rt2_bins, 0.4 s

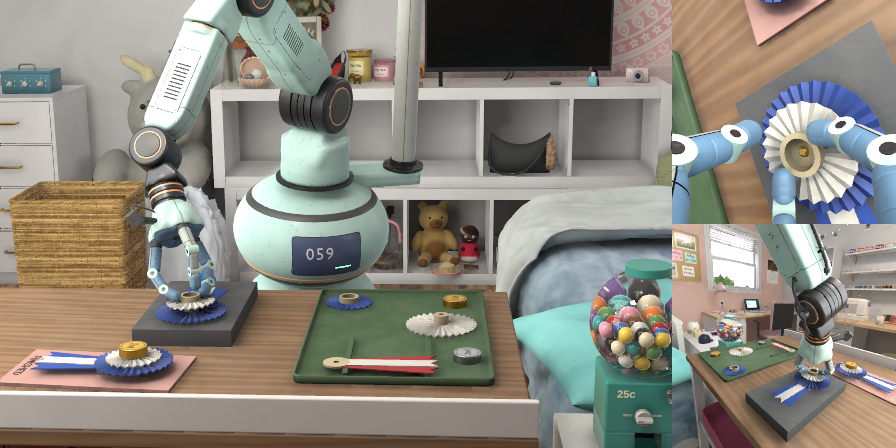R 468 -322 76, 58 14 -80, -78 -17 -60, 38, tips 0 -27 147, 24 13 147, -23 13 146. Camera 2227 -486 599, -95 22 -23, 23 97 -2

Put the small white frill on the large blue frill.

0 128 128 122 128 128 128 191 128 128 128 128 128 128 128 128 128
